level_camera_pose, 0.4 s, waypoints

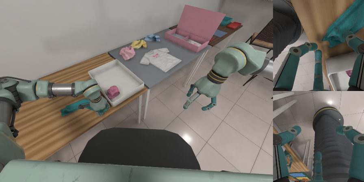R 275 426 263, -15 98 -10, 1 -10 -100, 89, tips 0 -53 147, 46 26 146, -46 26 147. L -220 604 309, -2 100 2, -78 -3 63, 46, tips 0 70 147, 10 -6 146, -10 -6 146. Base. Head 3 52. Camera 1426, 0 79 62, 100 0 0
R569607316485598490501490400089t500500500i500500500m500500500 L445651327498600502422497563046t500500500i500500500m500500500 B500500500 E500500

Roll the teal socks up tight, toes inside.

R569607316485598490501490400090i500501500m500501500 L445652327497600503422496563046
